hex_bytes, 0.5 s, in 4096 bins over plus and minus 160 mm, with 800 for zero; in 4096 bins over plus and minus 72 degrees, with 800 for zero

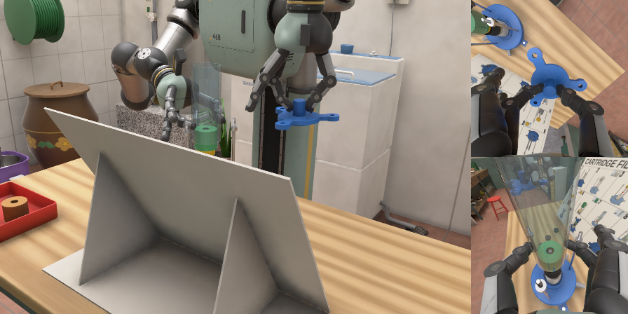R -57 250 860, 57 35 -75, -80 0 -61, 51, tips 0 -35 144, 23 77 145, 0 33 146, -23 86 142. L 112 180 742, 1 100 1, 99 -1 -11, 15, tips 0 18 144, 23 -77 145, 0 -15 146, -23 -81 144. Camera 438, 1 35 94, 100 -2 0

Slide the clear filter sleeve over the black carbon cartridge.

47780795E800800800B75800800800800800800800800800800800800800800800800800800FE9800800800800800800800800800800800800
